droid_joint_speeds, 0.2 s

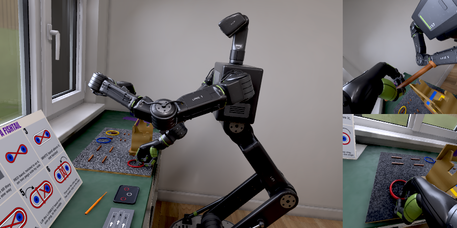R joints 43 -9 -88 86 -1 -93 124, 391 186 5, 18 38 -91, 90 -44 0, 0, tips 18 36 106, 19 53 108, 6 43 69, -10 40 62, -21 39 55. L joints 66 25 -48 64 128 -94 -78, 485 58 259, -21 -54 -81, 38 72 -58, 9, tips 15 -34 124, 23 -59 125, 6 -58 125, -10 -43 56, -22 -42 51. Torso joints 377. Base. Camera 285 1239 515, 1 -97 -24, -99 -3 10

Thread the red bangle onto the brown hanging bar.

[0.07, 0.00, 0.04, 0.12, 0.07, -0.12, -0.03, 1.00, 0.000, 0.000, 0.000, 0.000, 0.000, 0.000, 0.000, 0.000, -0.014, 0.000, 0.000, -0.007, -0.002, 0.000, -0.005, 0.00, 0.00, 0.00, 0.01, 0.00, 0.00, 0.00, 1.00, 0.000, 0.000, 0.000, 0.000, 0.000, 0.000, 0.000, 0.000, 0.000, 0.000, 0.000, 0.000, 0.000, 0.000, 0.000, 0.001, 0.000, 0.000, 0.00]
